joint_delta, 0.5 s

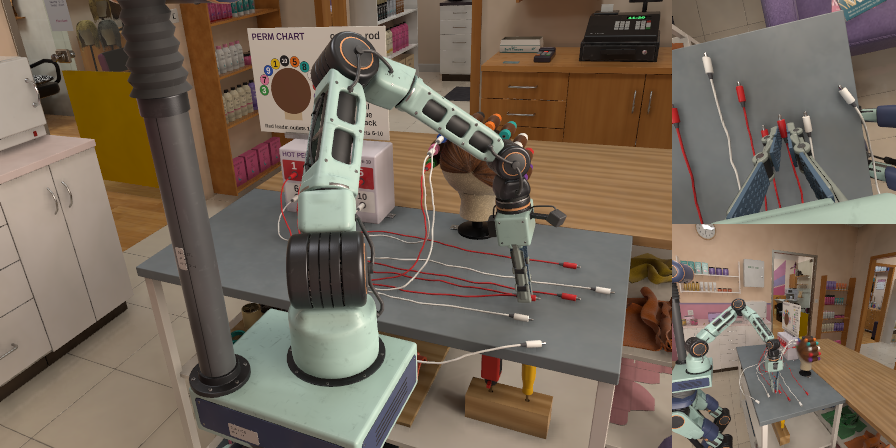R joints -24 49 -58 111 47 44 28, 463 -200 45, 1 -17 -99, -100 -7 1, 12. Torso joints 318. Base. Camera -581 -360 702, 79 44 -43, 45 -89 -8

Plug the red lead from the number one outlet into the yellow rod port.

R421406457481396544414488 T499 B500500500
